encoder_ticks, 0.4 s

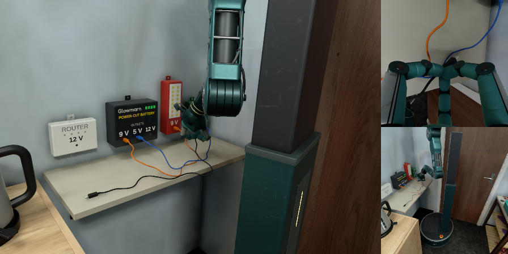R joints 54 -24 116 31 -73 57, 274 -203 93, 24 -55 -80, -63 -72 30, 0, tips 0 -10 137, 4 2 134, -9 5 137. Torso joints 837. Base. Camera -286 631 433, 56 -78 -29, -80 -59 5
2659,1777,3366,2406,1215,2693,0,0,-10,137,4,2,134,-9,5,137,837,0,0,2048

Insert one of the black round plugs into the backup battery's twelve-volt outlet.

2632,1786,3372,2451,1112,2547,1,0,4,127,-10,-6,122,9,-5,121,837,0,0,2048
